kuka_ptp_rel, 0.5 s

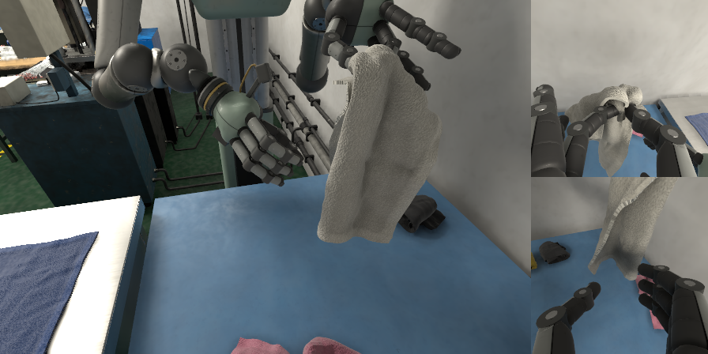R joints 12 21 -22 117 -52 -40 118, 548 5 1119, 56 65 -52, 83 -50 27, 50, tips 0 -35 145, 23 32 146, 0 33 147, -23 33 146. L joints 3 -6 -21 136 24 -68 70, 580 93 1275, 91 -23 -35, -22 -97 6, 3, tips 0 15 144, 23 -89 140, 0 -6 146, -23 -77 145. Torso joints 936. Base. Camera 904 -99 1378, -77 14 -62, 19 98 -2

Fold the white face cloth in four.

R: PTP_REL {A1 2.61, A2 3.83, A3 -1.55, A4 1.23, A5 -7.47, A6 8.52, A7 18.48}
R: GRIP(50.0)
L: PTP_REL {A1 0.14, A2 0.12, A3 -0.14, A4 0.03, A5 0.30, A6 -0.11, A7 -0.09}
L: GRIP(0.0)
